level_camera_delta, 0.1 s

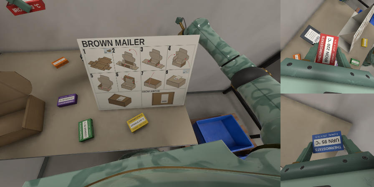R 163 364 565, -46 75 48, 71 0 70, 83. L -346 98 379, 49 83 27, 48 0 -88, 52. Base. Camera 1216, 0 85 52, 100 0 0

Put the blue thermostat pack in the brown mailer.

R515460475497492497497 L500500500500500500497 B500500500
